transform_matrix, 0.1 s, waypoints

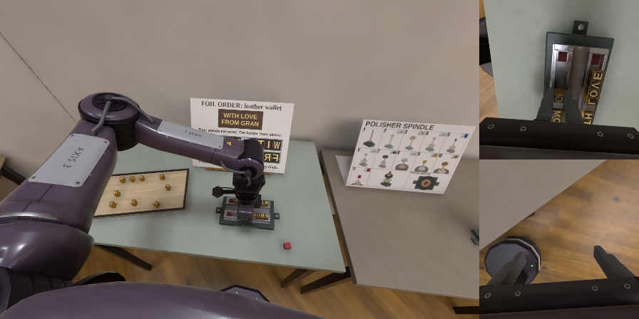R 223 -640 85, 0 0 -100, -39 -92 0, 110. L 399 47 58, 0 0 -100, 100 10 0, 16. Base. Head 11 49. Camera 131 13 655, 64 13 -75, 20 -98 0
right matrix: 0.922 -0.387 0.005 0.223 -0.387 -0.922 0.003 -0.640 0.003 -0.005 -1.000 0.085; gripper: 0.110
left matrix: -0.097 0.995 0.002 0.399 0.995 0.097 0.001 0.047 0.001 0.002 -1.000 0.058; gripper: 0.016
base: 0.000 0.000 0.000
head: 0.199 0.850

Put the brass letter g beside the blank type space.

right matrix: 0.923 -0.384 -0.002 0.223 -0.384 -0.923 0.002 -0.640 -0.002 -0.001 -1.000 0.086
left matrix: -0.098 0.995 0.006 0.399 0.995 0.098 0.002 0.047 0.001 0.006 -1.000 0.058; gripper: 0.026
base: 0.000 0.000 -0.001
head: 0.196 0.850
